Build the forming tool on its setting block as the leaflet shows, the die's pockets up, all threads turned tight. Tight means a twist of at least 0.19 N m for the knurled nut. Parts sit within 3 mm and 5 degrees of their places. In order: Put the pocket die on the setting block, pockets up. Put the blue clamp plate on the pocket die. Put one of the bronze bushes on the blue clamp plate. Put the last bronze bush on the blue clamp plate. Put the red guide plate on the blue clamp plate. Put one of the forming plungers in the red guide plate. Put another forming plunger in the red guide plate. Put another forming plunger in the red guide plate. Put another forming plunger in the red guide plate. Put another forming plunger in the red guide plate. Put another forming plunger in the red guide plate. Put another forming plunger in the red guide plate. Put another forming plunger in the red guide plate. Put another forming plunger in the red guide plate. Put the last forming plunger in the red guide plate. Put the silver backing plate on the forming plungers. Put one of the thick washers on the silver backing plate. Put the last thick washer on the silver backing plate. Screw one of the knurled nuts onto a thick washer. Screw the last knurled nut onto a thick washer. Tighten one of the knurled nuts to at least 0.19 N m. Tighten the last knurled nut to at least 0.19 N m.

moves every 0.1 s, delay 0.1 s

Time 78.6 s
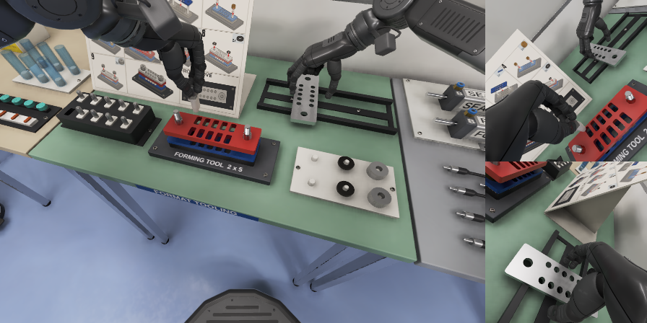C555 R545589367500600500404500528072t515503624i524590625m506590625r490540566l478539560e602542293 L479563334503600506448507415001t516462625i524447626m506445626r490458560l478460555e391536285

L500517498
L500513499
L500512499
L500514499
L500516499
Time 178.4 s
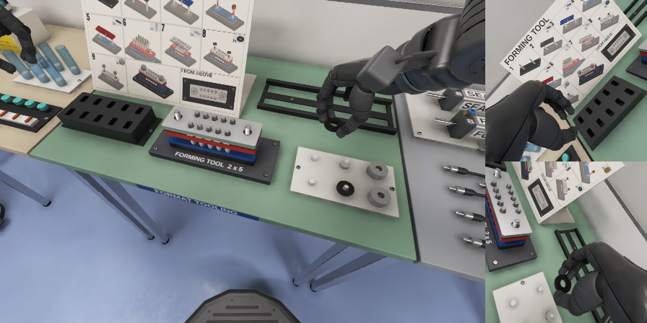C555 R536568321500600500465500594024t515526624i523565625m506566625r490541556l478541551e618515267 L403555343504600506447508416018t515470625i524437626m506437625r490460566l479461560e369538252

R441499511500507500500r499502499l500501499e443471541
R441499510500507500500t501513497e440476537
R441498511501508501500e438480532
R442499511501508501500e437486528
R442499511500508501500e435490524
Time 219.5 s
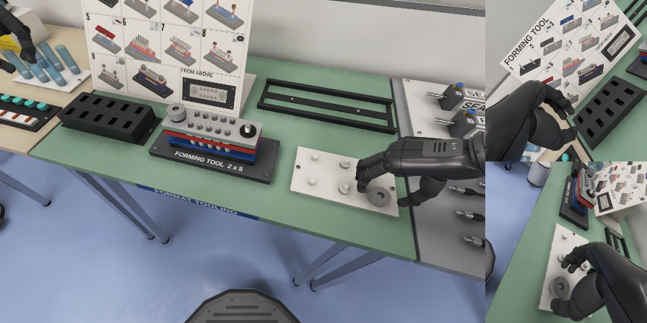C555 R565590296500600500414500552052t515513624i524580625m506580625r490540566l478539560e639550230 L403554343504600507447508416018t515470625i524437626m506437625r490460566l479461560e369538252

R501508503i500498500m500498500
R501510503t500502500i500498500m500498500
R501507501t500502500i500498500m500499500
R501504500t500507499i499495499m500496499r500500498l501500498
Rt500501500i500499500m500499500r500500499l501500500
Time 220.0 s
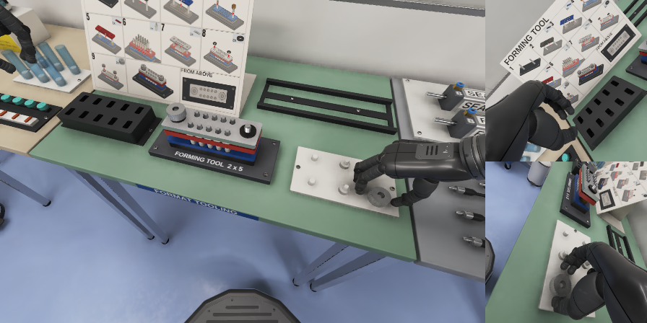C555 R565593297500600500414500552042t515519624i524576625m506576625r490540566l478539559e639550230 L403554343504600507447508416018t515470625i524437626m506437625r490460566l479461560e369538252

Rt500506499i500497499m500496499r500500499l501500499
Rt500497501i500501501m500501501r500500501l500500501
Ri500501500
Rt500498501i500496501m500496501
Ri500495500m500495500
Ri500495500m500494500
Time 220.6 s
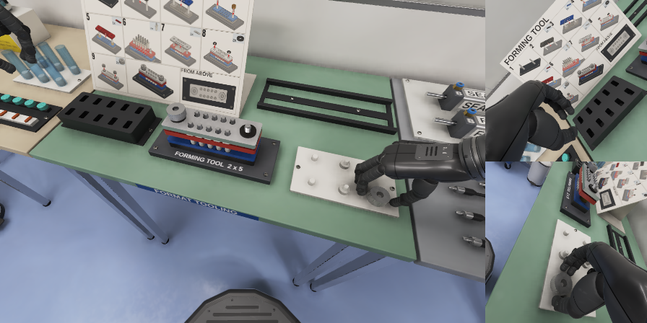C555 R565593297500600500414500552038t515519625i524572626m506572626r490540566l479539560e639550230 L403554343504600507447508416018t515470625i524437626m506437625r490460566l479461560e369538252

Ri500494500m500494500
Ri500494500m500494500
Ri500494500m500494500
R500499499i500494500m500494500
Rt500503499i500498499m500499499
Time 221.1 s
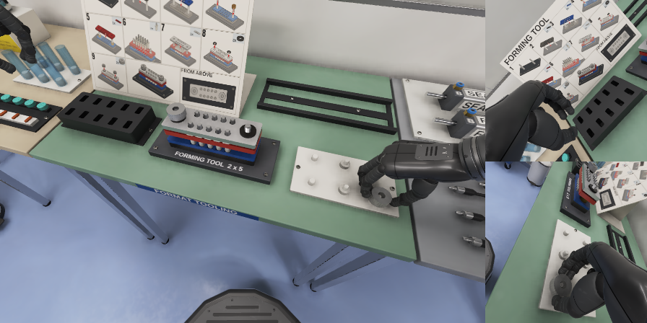C555 R565593297500600500414500552031t515518625i524565626m506564626r490540566l479539560e639550230 L403554343504600507447508416018t515470625i524437626m506437625r490460566l479461560e369538252

Rt500509499i500497499m500498499l500500499
Rt501515497i499495498m500495497r500500497l500500497
Rt501517497i499493498m500493497l501500497
Rr500500497
R500498500t501516497i499491498m500492497r500500497l501501497
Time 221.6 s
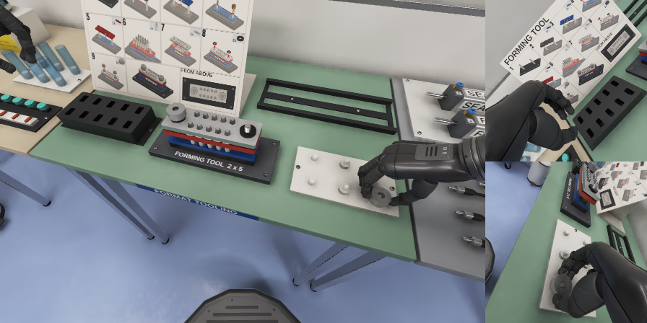C555 R565593297500600500414500552028t515521624i524565625m506564625r490540563l479539557e639550230 L403554343504600507447508416018t515470625i524437626m506437625r490460566l479461560e369538252

R500496500
R500490499r500500497
R500481499r500500497l500500498
R499468500500499499500
R496456502500497499500t502516496r500501497l500501498
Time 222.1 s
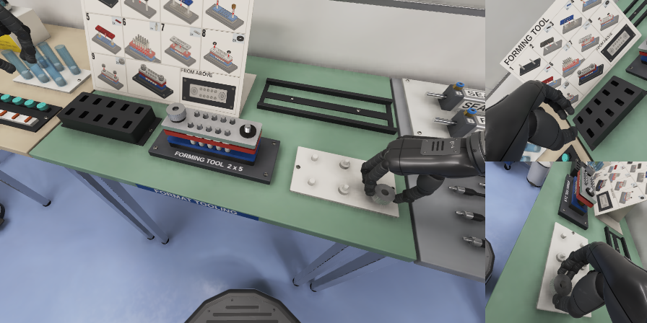C555 R565587297500600499414500551028t515521625i525564626m506564625r490540559l479540553e639549231 L403554343504600507447508416018t515470625i524437626m506437625r490460566l479461560e369538252

R488449506500494500500
R476450510500493500500e492479541 Le501500500
R462459516500492500500t502516497i498492497r500501499l500501499e488474553
R451473520500492500500e481472560
R445488522500492501500e476478561
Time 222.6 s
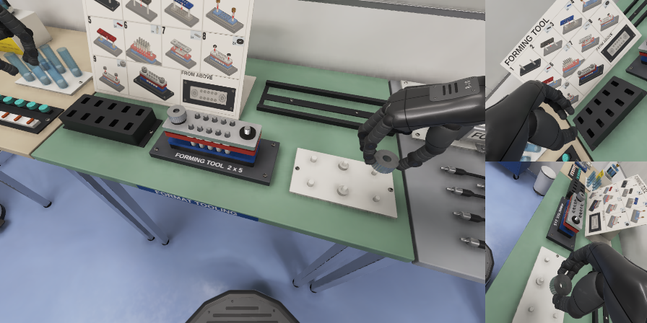C555 R552568304500600500409500541028t515521624i524564625m506564625r490541557l478542551e634541252 L403555343504600507447508416018t515470625i524437626m506437625r490460566l479461560e369539252

R443494524500492501500t502516497r499501499e470480559
R443497524500492500500e466483556
R442498524501492500500e460483554
R445499522501492501500
R447499521501492501500
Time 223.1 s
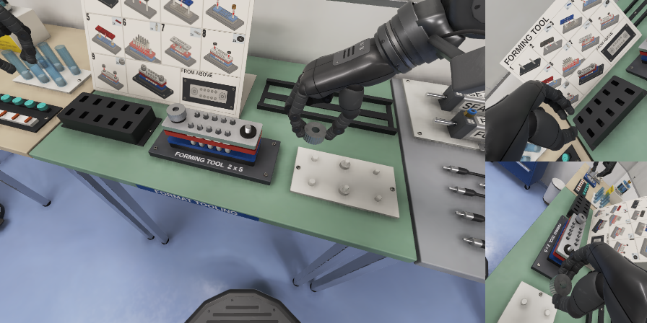C555 R525566315500600499404501529028t515521624i524564625m506564625r490542556l478542551e618532278 L403554343504600507447508416018t515470625i524437626m506437625r490460566l479461560e369539252

R452499520500493501500
R458500517500494501500
R468502513501496501500e471497521
R477505509501497501500
R487506505
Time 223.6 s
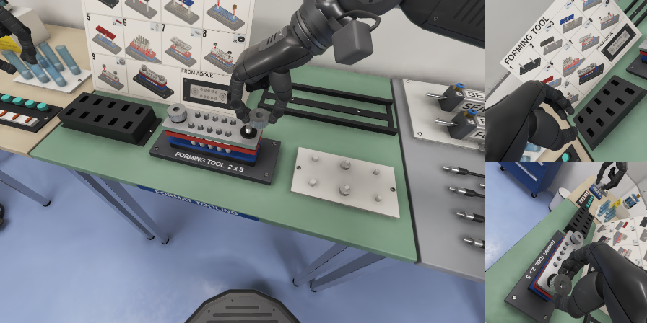C555 R506567323500600499402500520028t515521624i524564625m506564625r490542556l478542551e602530291 L404555342504600506447508416018t515470625i524437626m506437625r490460566l479461560e369539252

R494503502
hold
hold
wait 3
R502499499
hold
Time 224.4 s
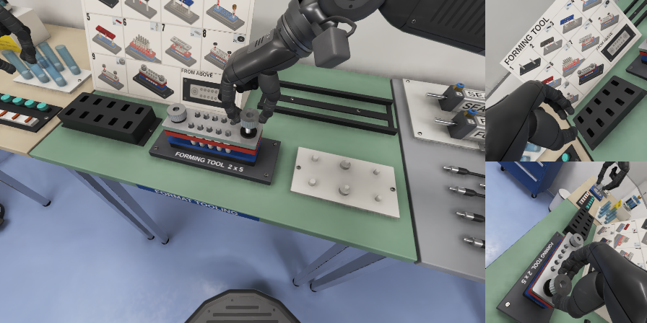C555 R504568324499600499402499520028t515521624i524564625m506564625r490542556l478542551e600531292 L403554342504600507447508416018t515470625i524437626m506437625r490460566l479461560e369539252

hold
R502498498
hold
hold
R500499499
R498500498500500499500
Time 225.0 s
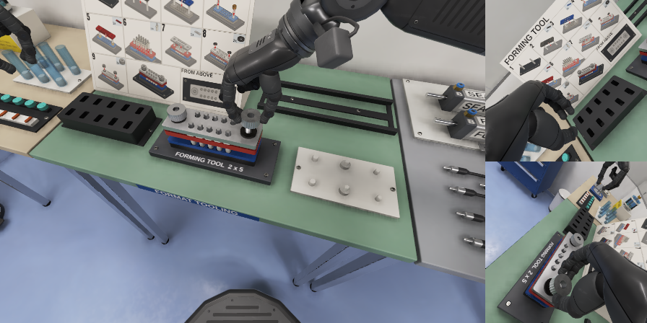C555 R505568323499600499402499520028t515521624i524564625m506564625r490542556l478542551e600531292 L403554343504600506447508416018t515470625i524437626m506437625r490460566l479461560e369539252

R497501498
R499502498
R500502499
R501504499
R501504499
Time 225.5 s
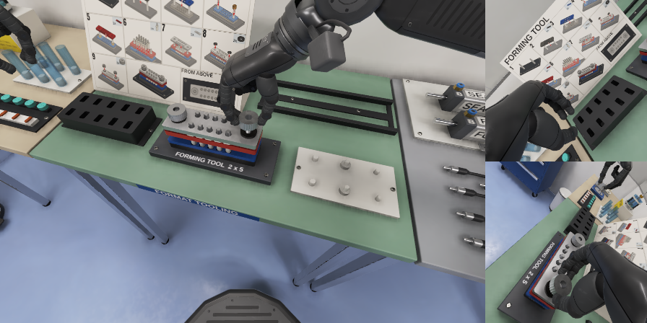C555 R504570323500600499402500520028t515521624i524564625m506564625r490542556l478542551e600531293 L403554343504600506447508416018t515470625i524437626m506437625r490460566l479461560e369539252

R501505499
R501504499
R501504499
R501503499
R501502499
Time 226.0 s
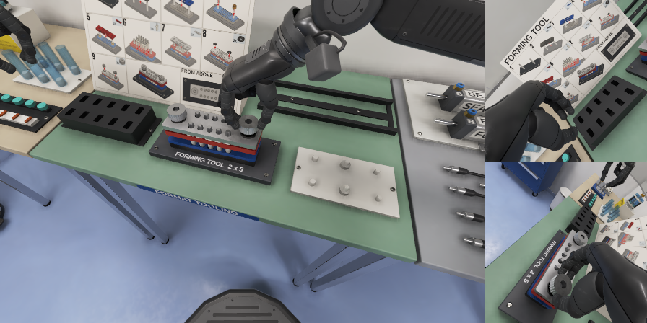C555 R504572323500600499402500520028t515521624i524564625m506563625r490542556l478542551e600532293 L403554343504600507447508416018t515470625i524437626m506437625r490460566l479461560e369539252

R501498499
hold
hold
R501499499
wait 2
R501499499501518500500e502481493
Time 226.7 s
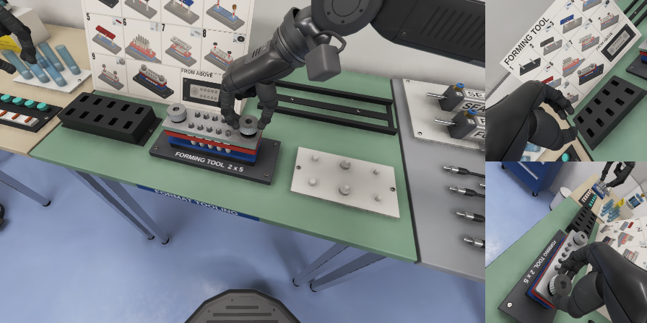C555 R504572323500600499402500520028t515521624i524564625m506563625r490542556l478542551e600532293 L404554343504600506447508416018t515470625i524437626m506437625r490460566l479461560e369539252

R502499500501535500500
R502499500501547500500
R502499500500550500500
R502499499500552500500
R502499499500554500500e470466500
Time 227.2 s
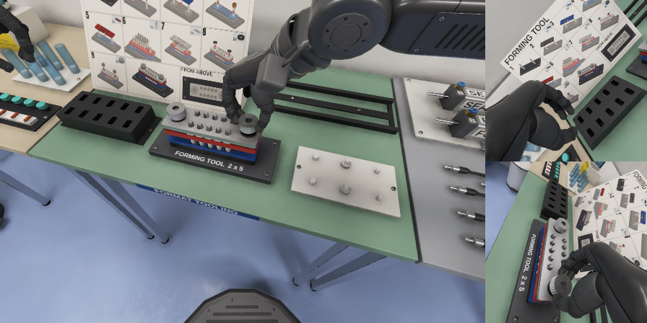C555 R504571323501600500431501572028t515521624i524564625m506564625r490542556l478542551e597517289 L403554342504600507447508416018t515470625i524437626m506437625r490460566l479461560e369539252

R502499499500557500500
R502499499500561500500e447466504
R502499499501564500500
R502499498501565500500t504517497r500501500e437478504
R502499498500563499500
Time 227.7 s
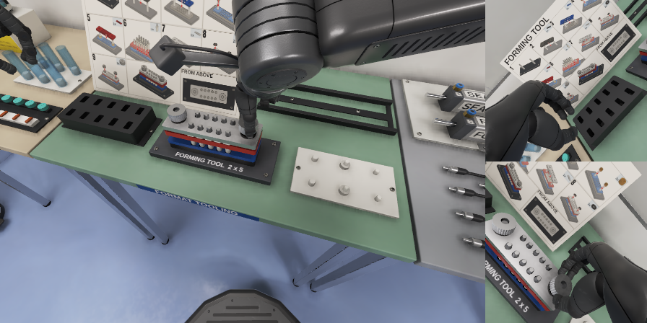C555 R505572324500600500520500598028t514521624i524564625m506564625r490542556l478542551e574504291 L403555343504600507447508416018t515470625i524437626m506437625r490460566l479461560e369539252

R501498498500545499500
R501498498500523499500
hold
hold
hold
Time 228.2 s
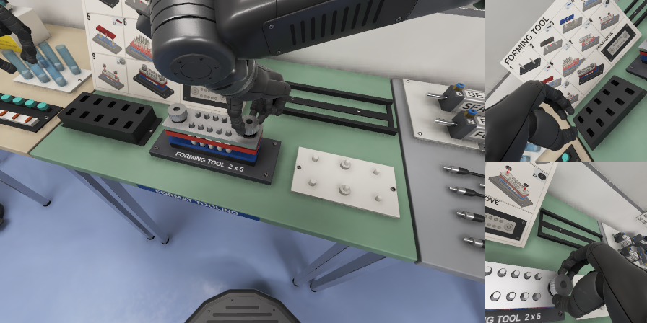C555 R506572323501600501565499576028t515521625i524564625m506564625r490543556l478542551e564502291 L404554343504600506447508416018t515470625i524437626m506437625r490460566l479461560e370539252

R500500500499500501500t502510498i499495499m500496499
R500500501499500502500t500502500i500499500m500499500
R502500503t500499500i500501500m500501500
R504500506t500499500i500502500m500502500
R503500513t501499500i500503500m500503500
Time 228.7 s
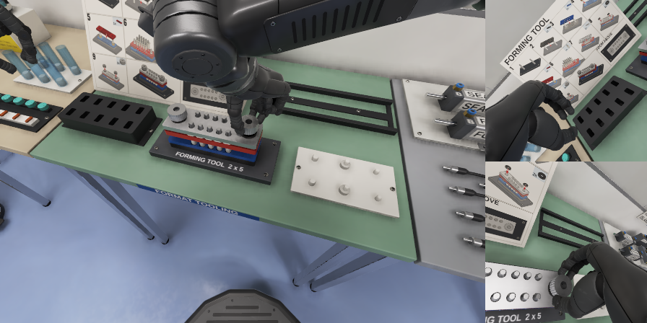C555 R506572324499600500565501576032t514517625i524564625m506564626r490543556l478542551e565503292 L404554343504600507447508416018t515470625i524437626m506437625r490460566l479461560e369539252

R503500520t501500500i500503500m500503500
R506500524t503500500i500510500m500510500r500499502l500499502e499504503
R511501524t503499499i500514500m500515500r500497504l501498503
R516500519t501496499i500518500m500518500r500498506l501498506
R517500513t498494499i500515500m500515500r500499503l500500504
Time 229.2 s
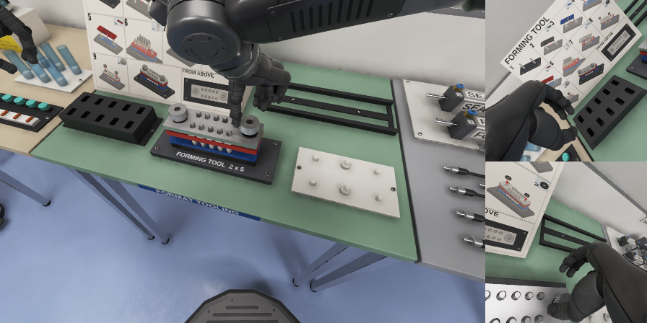C555 R508573334499600500565501576057t518505624i524577625m506578626r490541559l478540554e567505293 L404555343504600506447508416018t515470625i524437626m506437625r490460566l479461560e370539252

R518499506t497495500r500500502l500500503
R518500500t495497500r500500502l500500502
R517500493t493499500
R516500487t489500500r500500502
R511501482r500500502l500500501
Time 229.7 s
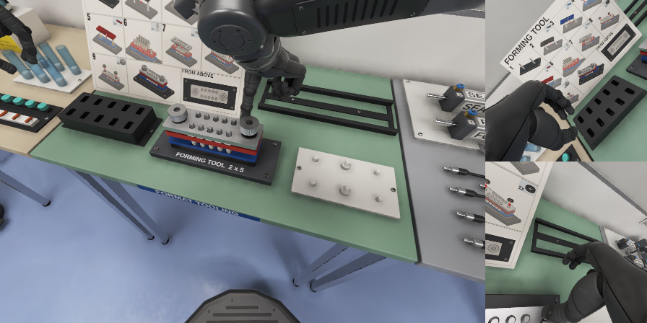C555 R515572336499600500566500575072t524503625i524589625m506589626r490540563l478540558e573505291 L404555342504600506447508416018t515470625i524437626m506437625r490460566l479461560e370539251

R504501479t486495499r500500502
R495501479t488491498r500500502
R488500483t493489498l501499501
R484500489t499489498e484497501
R482500496499499500500t503491499e482498502
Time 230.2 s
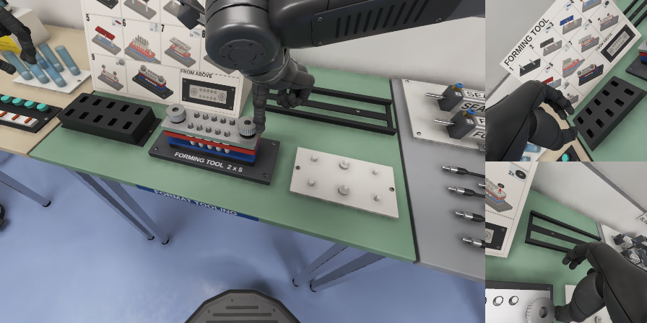C555 R514573329499600500566500576071t505503624i524589625m506589626r490540566l478539559e571504291 L403554343504600507447508416018t515470625i524437626m506437625r490460566l479461560e369539252

R484500503t506493500
R487499510t509497501
R493499514t511500502
R498500517t512504502
R507500517t510507502
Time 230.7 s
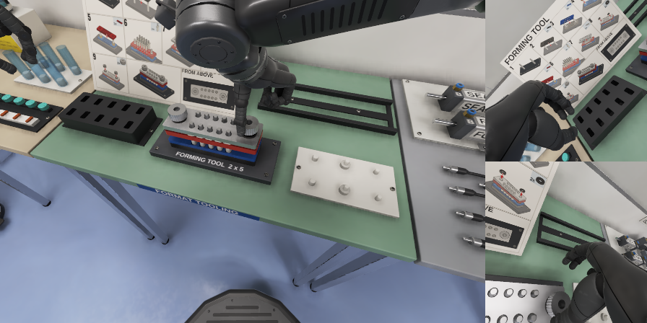C555 R508573332499600499565501576083t512491623i524589625m506589626r490540566l479539560e567505293 L404555343504600507447508416018t515470625i524437626m506437625r490460566l479461560e370539252

R513500513t506510501
R517500507t502511501
R518500500t498509500
R517500493t496506500
R515499488t493503500
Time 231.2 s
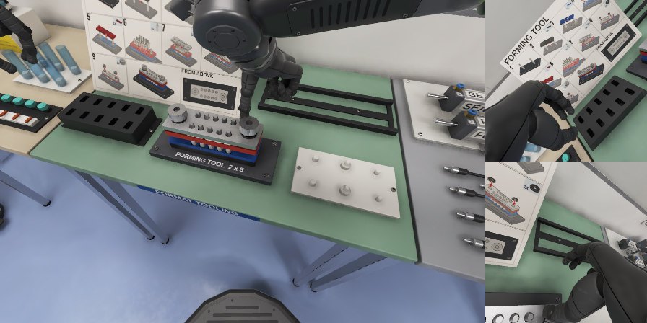C555 R514573336499600499565501576071t523503624i524589625m506589626r490540566l479539560e572506292 L404555343504600506447508416018t515470625i524437626m506437625r490460566l479461560e370539251

R509500483t492500500e507495495
R503500481t490497500e501495496
R495500481t491493500e495494497
R489500483t493489500e490497500
R484500488t498486499
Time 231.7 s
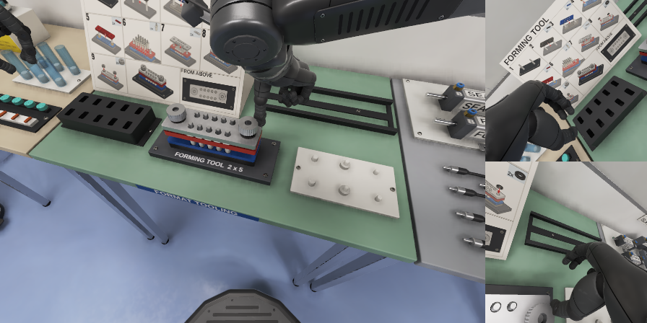C555 R516573330499600499565501576063t511512624i524589625m506589626r490540566l479539560e573503290 L403554342504600506447508416018t515470625i524437626m506437625r490460566l479461560e369539251

R481501495t503486499
R482500504t507488499
R485500510t510493500
R492499515t512498501
R499499517t512503501
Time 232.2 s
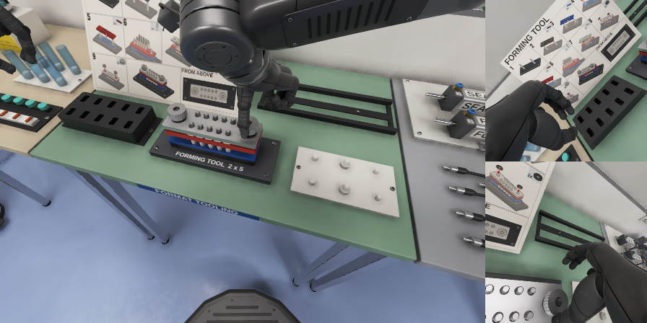C555 R509573330500600499564501576081t509493623i524589625m506589626r490540566l479539560e567505293 L404554343504600507447508416018t515470625i524437626m506437625r490460566l479461560e370539252

R507499516t509506501
R513500512t504507501
R516500506t500506501
R518499501t497506501
R516499494t495505501
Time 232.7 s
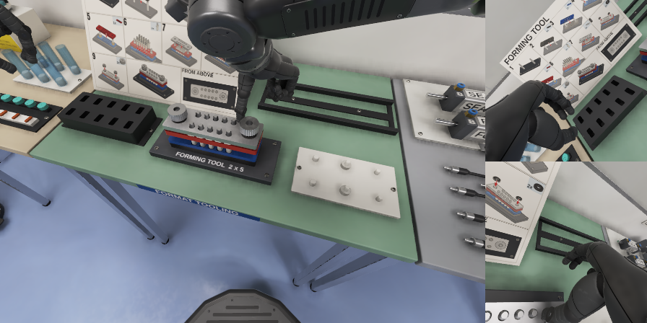C555 R512573336499600499565501576075t524499624i524589625m506589626r490540566l479539560e570506293 L404554342504600506447508416018t515470625i524437626m506437625r490460566l479461560e370539252

R515500488t493504500
R509500483t491501500e508495495
R503500480t489497499e501493495
R495500480t489493499
R488500483t491489499
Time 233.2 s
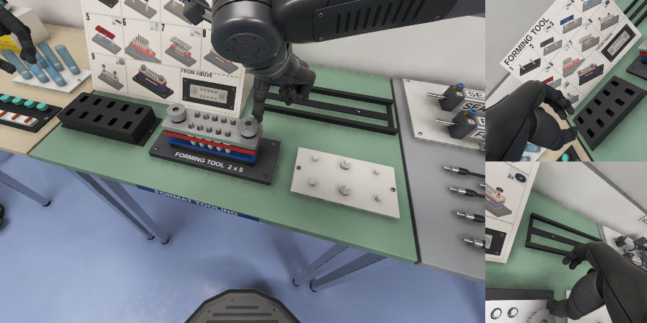C555 R517573331499600499566501575062t516512625i524589625m506589626r490540566l479539560e574504290 L404554342504600506447508416018t515470625i524437626m506437625r490460566l479461560e369539251

R483500489t496486499
R481500495t501486499
R483500503t506488499
R486500510t509493500
R492500515t511498501
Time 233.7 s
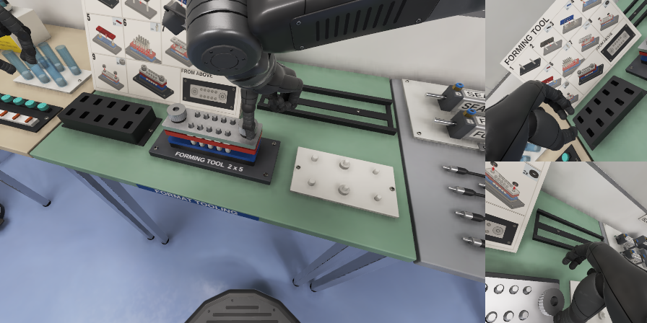C555 R510574329500600499565501576079t505495622i524589625m506589626r490540566l479539560e567504293 L403554343504600507447508416018t515470625i524437626m506437625r490460566l479461560e369539252

R498499517t513502502
R506499517t510506502
R512500513t506509501
R516500506t501510501
R517499501t498509500
